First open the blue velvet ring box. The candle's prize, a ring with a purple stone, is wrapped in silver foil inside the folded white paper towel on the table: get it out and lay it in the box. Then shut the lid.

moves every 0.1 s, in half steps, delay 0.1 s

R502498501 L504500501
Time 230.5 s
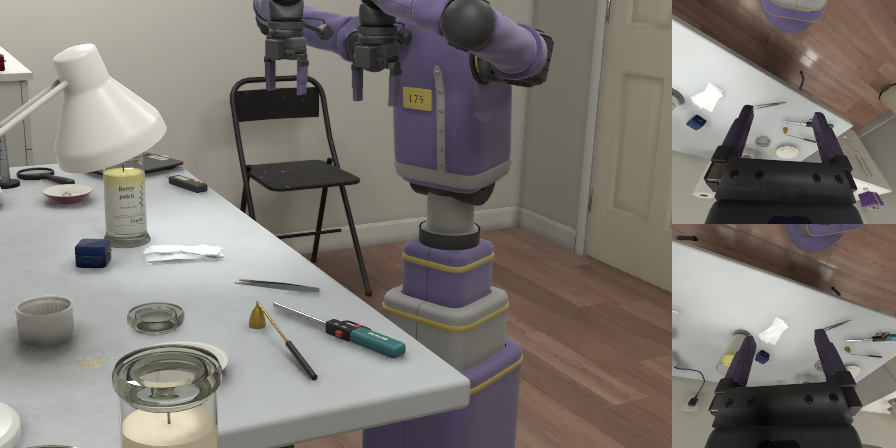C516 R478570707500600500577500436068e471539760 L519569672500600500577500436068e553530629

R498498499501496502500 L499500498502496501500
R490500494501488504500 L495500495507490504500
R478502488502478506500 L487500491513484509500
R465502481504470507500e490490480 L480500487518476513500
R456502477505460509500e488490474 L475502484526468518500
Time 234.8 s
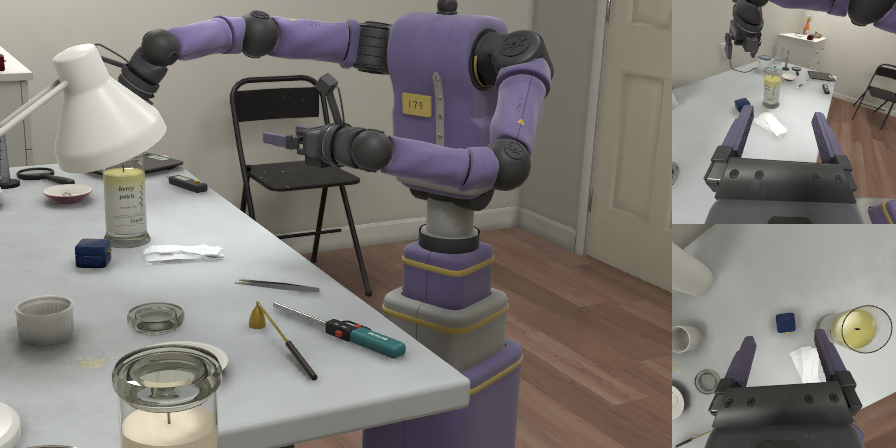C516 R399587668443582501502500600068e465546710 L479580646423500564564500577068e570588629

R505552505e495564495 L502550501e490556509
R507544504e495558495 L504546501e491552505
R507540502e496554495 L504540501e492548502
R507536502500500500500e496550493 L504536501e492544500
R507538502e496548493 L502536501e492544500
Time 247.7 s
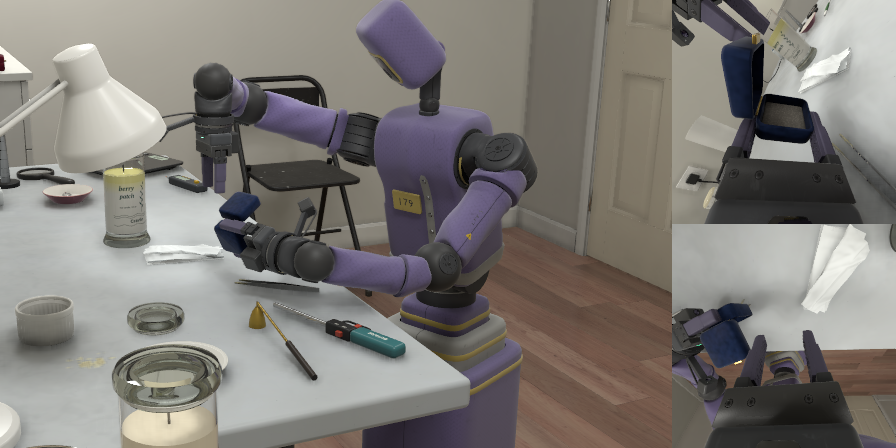C516 R446611666499600499455501589034e459580720 L458623645423500564535584542054e547631635

R476586532500524500500 L511492509535500469500
R480582526500522500500 L512490511539500468500
R482572524500520500500 L511490509539500468500
R487554518499514502500 L511490509539500468500
R493534512501508502500 L511490509541500468500
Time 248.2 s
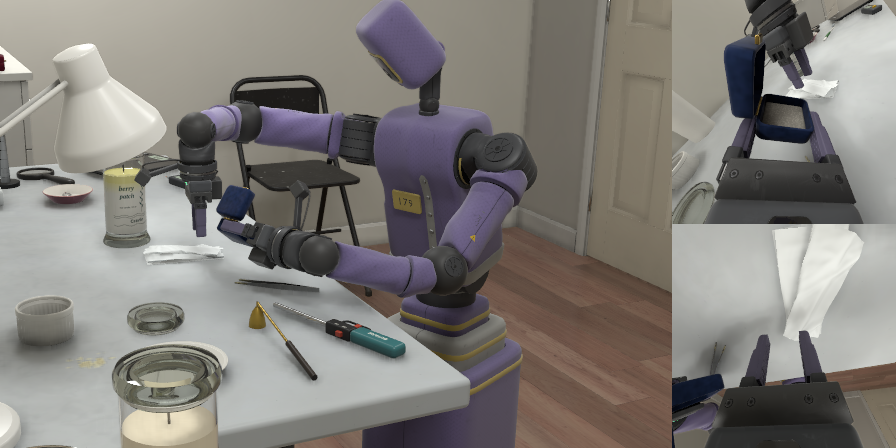C516 R439633674500600500475500597034e457589728 L460621647423501564556551566054e549632634

R500514506500504500500 L511492509539500468500
R502502501 L511492509537500471500
L511492509532500474500
L508494506523500479500
L505494505517500487500
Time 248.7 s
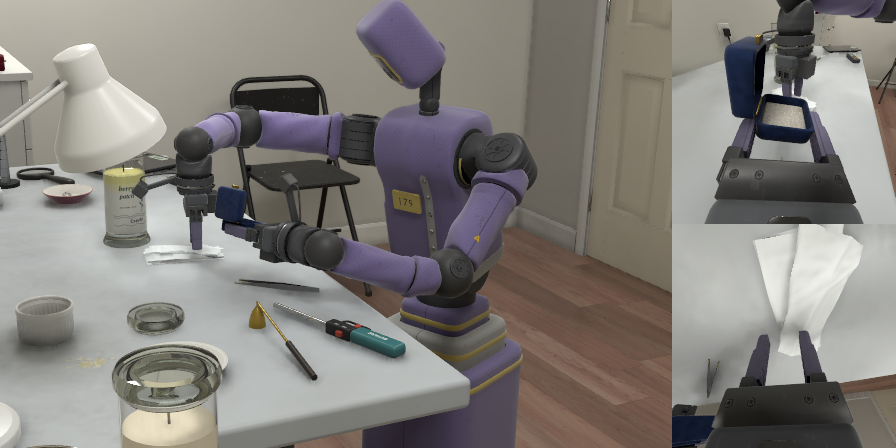C516 R439636675500600500478500598034e457590728 L462619649423500564564509576054e551633633

L505496503510500493500
L505498503505500496500
hold
hold
hold
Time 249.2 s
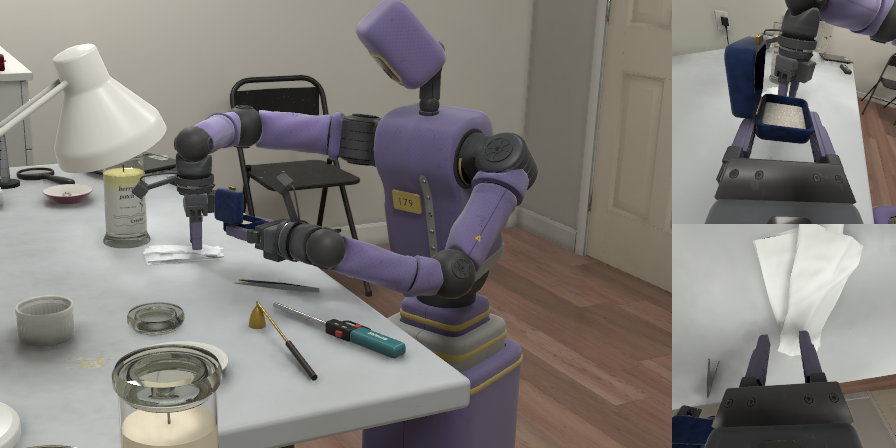C516 R439636675500600500478500598034e457590728 L462619650423500564564500577054e552633633

R504502501504498501500e500492485
R506506500507498502500e498494480 Le497492497
R506508500507498502500
R506508498509496502500
R506508500511496501500
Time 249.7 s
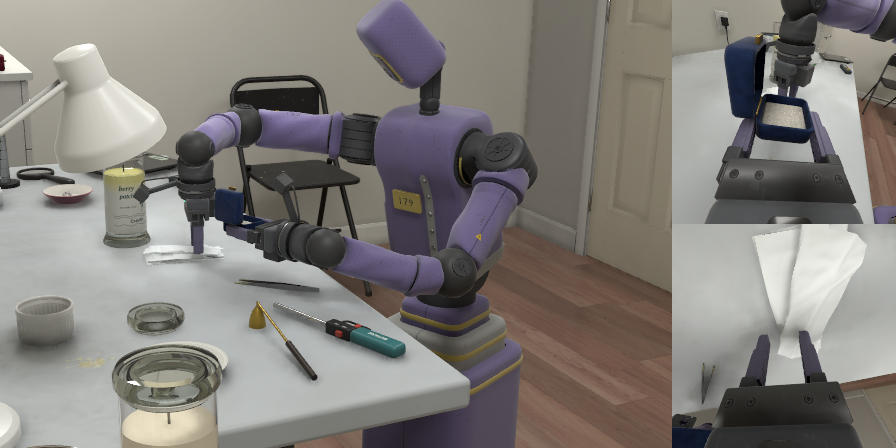C516 R439638674499600506476494597034e457589726 L462619650423500564564500577054e552632632

R505508503511500503500
R503508503512500505500
R502508501
R502510501
R502510501502500499500
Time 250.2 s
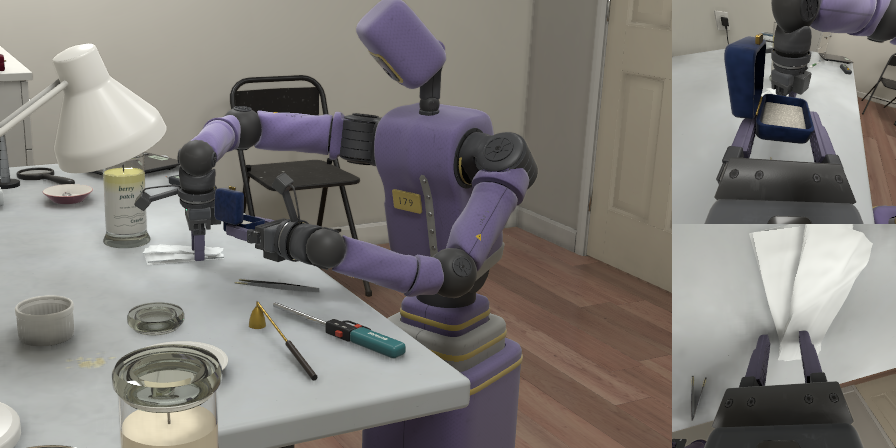C516 R439642674497599513475486596034e457590723 L462619650423500564564500577054e552632632

R502510501
R504508501
R502498501
hold
hold
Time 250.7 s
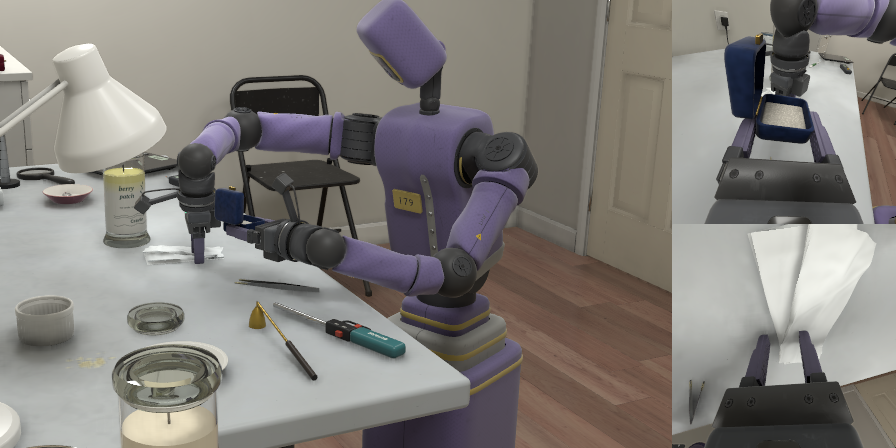C516 R439642674497599514475486596033e457591722 L462619650423500564564500577054e552632632

hold
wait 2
R504498501484500496500
R504496501471500494466
R503496503480500497500
R502498501494500500500
